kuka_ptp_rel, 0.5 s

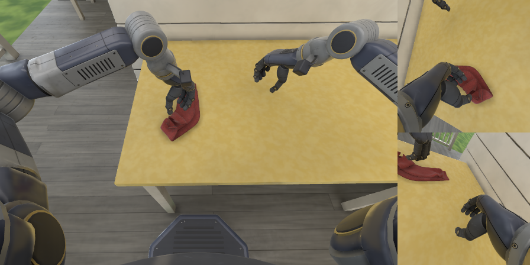R joints 60 85 -82 92 93 -58 -11, 544 -215 904, 5 5 -100, 76 65 7, 43, tips 15 18 125, 21 76 125, 4 76 126, -12 77 121, -28 78 109. L joints 30 87 -82 94 83 -82 15, 460 64 881, -22 26 -94, -62 71 34, 39, tips 15 -20 124, 21 -74 125, 4 -74 126, -13 -75 122, -27 -76 109. Torso joints 469. Base. Head 0 58. Camera 103 -1 1315, 53 0 -85, 0 -100 0

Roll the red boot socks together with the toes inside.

R: PTP_REL {A1 -0.06, A2 0.15, A3 0.17, A4 -0.08, A5 0.15, A6 -0.17, A7 0.01}
R: GRIP(43.8)
L: PTP_REL {A1 17.65, A2 -9.33, A3 0.06, A4 17.04, A5 -10.03, A6 14.99, A7 -1.05}
L: GRIP(45.5)
L: SET_thumb({thumb_x 0.3, thumb_y 2.4, thumb_z 0.0})
L: SET_index({index_x 0.0, index_y -2.1, index_z 0.0})
L: SET_middle({middle_x 0.0, middle_y -2.1, middle_z 0.0})
L: SET_ring({ring_x 0.0, ring_y -2.1, ring_z 0.0})
L: SET_little({little_x 0.0, little_y -2.0, little_z 0.0})
SET_torso({t1 -1.6})
